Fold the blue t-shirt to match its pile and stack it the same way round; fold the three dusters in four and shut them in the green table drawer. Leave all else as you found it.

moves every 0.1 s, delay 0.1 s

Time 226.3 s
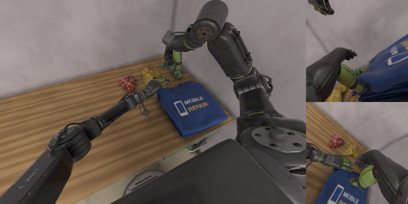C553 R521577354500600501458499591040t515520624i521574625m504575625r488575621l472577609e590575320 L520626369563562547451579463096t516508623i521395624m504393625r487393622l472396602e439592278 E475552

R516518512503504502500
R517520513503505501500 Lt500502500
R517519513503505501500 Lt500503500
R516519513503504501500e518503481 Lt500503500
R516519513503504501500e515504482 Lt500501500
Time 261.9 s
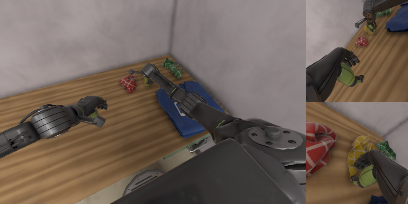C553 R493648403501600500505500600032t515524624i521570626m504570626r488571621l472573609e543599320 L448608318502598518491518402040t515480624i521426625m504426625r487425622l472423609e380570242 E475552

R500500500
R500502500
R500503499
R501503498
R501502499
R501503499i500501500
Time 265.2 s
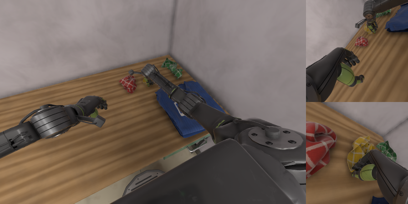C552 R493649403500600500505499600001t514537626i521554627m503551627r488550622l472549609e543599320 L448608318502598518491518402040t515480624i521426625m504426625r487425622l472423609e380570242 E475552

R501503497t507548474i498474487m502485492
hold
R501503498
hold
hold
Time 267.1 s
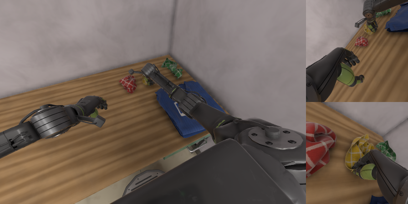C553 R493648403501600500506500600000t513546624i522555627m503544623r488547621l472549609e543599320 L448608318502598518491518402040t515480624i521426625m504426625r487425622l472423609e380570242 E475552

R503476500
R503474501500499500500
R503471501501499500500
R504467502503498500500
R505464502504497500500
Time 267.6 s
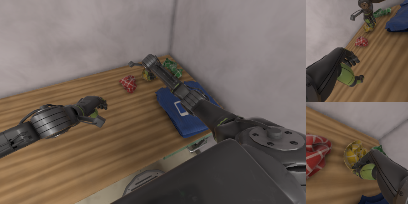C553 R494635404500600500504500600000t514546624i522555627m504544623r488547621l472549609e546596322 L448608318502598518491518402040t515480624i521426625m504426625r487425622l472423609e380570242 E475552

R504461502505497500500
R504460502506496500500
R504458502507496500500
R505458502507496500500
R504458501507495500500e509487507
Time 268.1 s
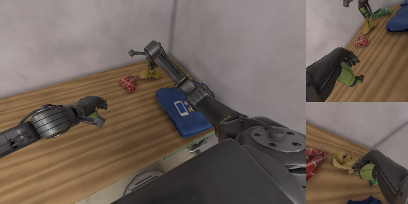C553 R496614406499599510498490599000t514546624i523555627m504544623r488547621l472549609e550593325 L448608318502598518491518402040t515480624i521426625m504426625r487425622l472423609e380570242 E475552

R503459500507495500500e508486508
R502460499506496500500
R501461498506496501500
R500461497506495501500
R500461496506495501500
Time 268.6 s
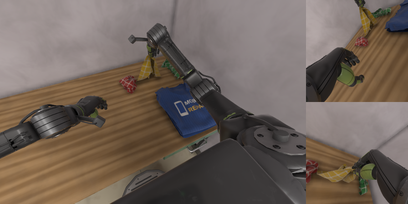C553 R498593407498597522490478597000t514546624i523555627m504544623r488547621l472549609e554586328 L448608318502598518491518402040t515480624i521426625m504426625r487425622l472423609e380570242 E475552

R500462495506495501500
R500462494507495501500
R500462493507494501500
R499461492507494501500
R499462492507494502500
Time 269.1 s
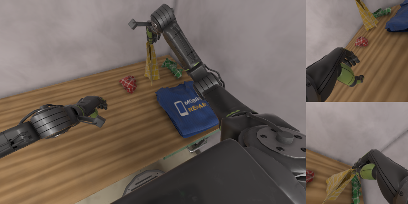C553 R497573406493594533481466592000t514546624i523555627m504544623r488547621l472549609e556581331 L448608318502598518491518402040t515480624i521426625m504426625r487425622l472423609e380570242 E475552

R499462491507494502500
R498462490507494502500
R498463490507494502500
R498470492505495502500e503489503
R498478493504496502500
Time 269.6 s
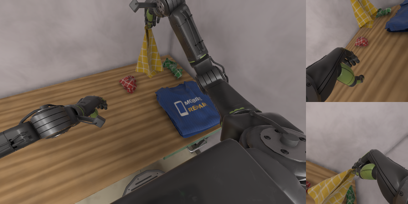C553 R496553402486589544472454584000t514546624i523555627m504544623r488547621l472549609e556575333 L448608318502598518491518402040t515480624i521426625m504426625r487425622l472423609e380570242 E475552

R499488496
hold
hold
hold
R500499498
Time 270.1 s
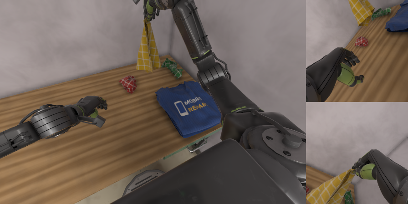C553 R495547401482587546470450581000t514546624i523555627m504544623r488547621l472549609e557572333 L448608318502598518491518402040t515480624i521426625m504426625r487425622l472423609e380570242 E475552

hold
hold
hold
hold
hold
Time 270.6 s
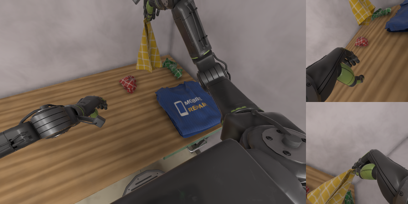C553 R495547401482587546470450582000t514546624i523555627m504544623r488547621l472549609e557573333 L448608318502598518491518402040t515480624i521426625m504426625r487425622l472423609e380570242 E475552

hold
hold
hold
hold
hold
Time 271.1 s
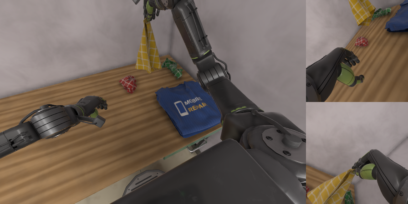C553 R495547401482587546470450582000t514546624i523555627m504544623r488547621l472549609e557573333 L448608318502598518491518402040t515480624i521426625m504426625r487425622l472423609e380570242 E475552

hold
hold
hold
hold
hold
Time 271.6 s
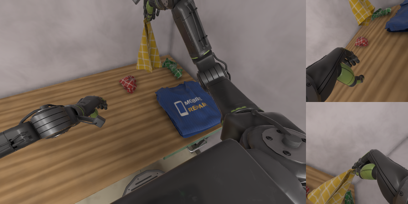C553 R495547401482587546470450582000t514546624i523555627m504544623r488547621l472549609e557573333 L448608318502598518491518402040t515480624i521426625m504426625r487425622l472423609e380570242 E475552

hold
hold
hold
hold
hold
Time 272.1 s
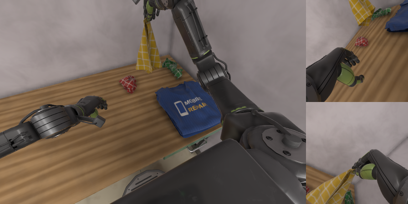C553 R495547401482587546470450582000t514546624i523555627m504544623r488547621l472549609e557573333 L448608318502598518491518402040t515480624i521426625m504426625r487425622l472423609e380570242 E475552

hold
hold
hold
hold
hold
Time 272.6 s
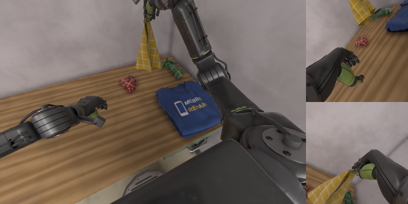C553 R495547401482587546470450582000t514546624i523555627m504544623r488547621l472549609e557573333 L448608318502598518491518402040t515480624i521426625m504426625r487425622l472423609e380570242 E475552

hold
hold
hold
hold
hold
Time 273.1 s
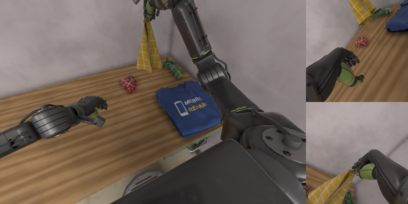C553 R495547401482587546470450582000t514546624i523555627m504544623r488547621l472549609e557573333 L448608318502598518491518402040t515480624i521426625m504426625r487425622l472423609e380570242 E475552

hold
hold
hold
hold
hold
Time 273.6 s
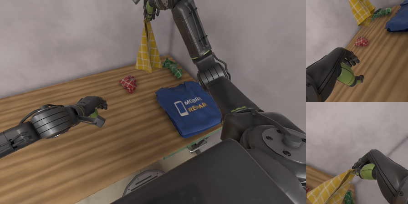C553 R495547401482587546470450582000t514546624i523555627m504544623r488547621l472549609e557573333 L448608318502598518491518402040t515480624i521426625m504426625r487425622l472423609e380570242 E475552

hold
hold
hold
hold
hold
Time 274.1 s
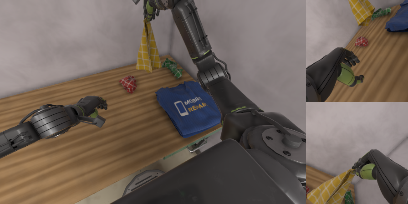C553 R495547401482587546470450582000t514546624i523555627m504544623r488547621l472549609e557573333 L448608318502598518491518402040t515480624i521426625m504426625r487425622l472423609e380570242 E475552

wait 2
B499502500
B496508500
B490518500
L498499496500500500500 B484529500
B479538501
L497498495 B475546501
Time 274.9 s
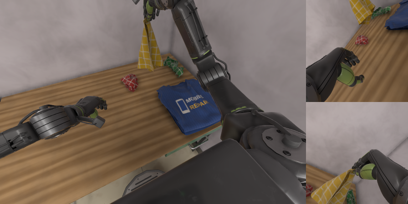C553 R495548400482587546470451582000t514546624i523555627m504544623r488547621l472549609e555572331 L447608317501598517491517402040t515480624i521426625m504426625r487425622l472423609e378570239 E475552

B471552501
B469556500
B469557501
B469556501
B471554501
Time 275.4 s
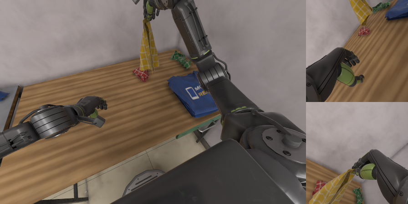C553 R495547401482587547470450581000t514546624i523555627m504544623r488547621l472549609e557573333 L448608318502598518491518402040t515480624i521426625m504426625r487425622l472423609e380570242 E475552

B472549501
B475542501
B480533500
B486524500
B493513500
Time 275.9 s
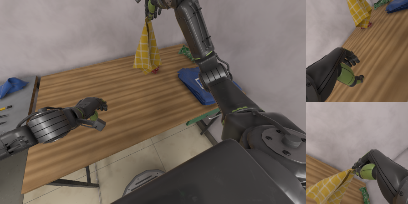C553 R498546397483587547470450581000t514546624i523555627m504544623r488547621l472549609e562573331 L450608314502598518491518402040t515480624i521426625m504426625r487425622l472423609e383570239 E475552

hold
hold
hold
hold
hold
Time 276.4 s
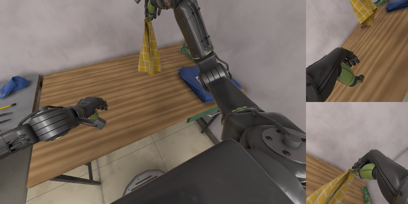C553 R497547398483587546470451582000t514546624i523555627m504544623r488547621l472549609e560573329 L449608315502598517491517402040t515480624i521426625m504426625r487425622l472423609e381570238 E475552

hold
hold
hold
hold
hold
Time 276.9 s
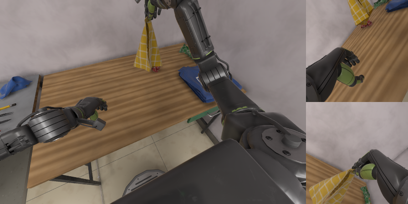C553 R497546397483587546470450582000t514546624i523555627m504544623r488547621l472549609e560573330 L449608314502598518491518402040t515480624i521426625m504426625r487425622l472423609e382570238 E475552

hold
L500500498
hold
hold
E511494
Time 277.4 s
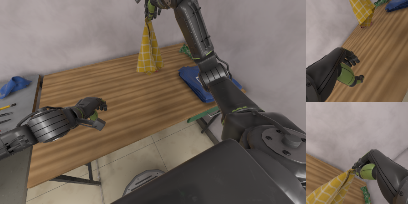C553 R497547398483587546470450582000t514546624i523555627m504544623r488547621l472549609e560573330 L449608314502598518491518402040t515480624i521426625m504426625r487425622l472423609e381570238 E475552

E536478
E566458
E586445
E585445
E563460
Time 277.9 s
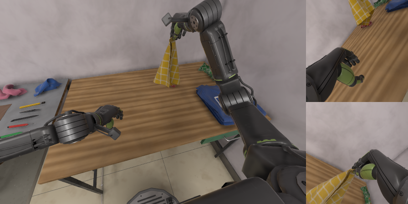C545 R533549393493587549488450586000t514546624i523555627m504544623r488547621l472549609e580576313 L469611322505598517470518406040t515480624i521426625m504426625r487425622l472423609e386573262 E487544

hold
hold
hold
hold
hold
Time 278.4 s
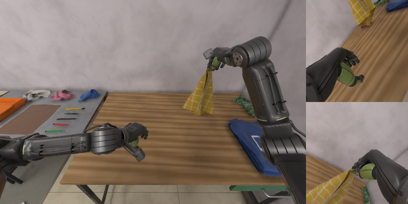C537 R568552381504587549507450587000t514546624i523555627m504544623r488547621l472549609e597579293 L490614326509598515451518415040t515480624i521426625m504426625r487425622l472423609e396576285 E500536

hold
hold
hold
hold
hold
